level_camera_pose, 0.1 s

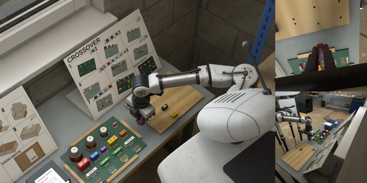R 14 1352 951, 0 100 1, 71 1 -71, 13. Base. Camera 2180, 0 77 63, 100 0 0
R504838488500600501571501429013 B500500500

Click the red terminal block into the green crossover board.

R501838475500600501571500429000
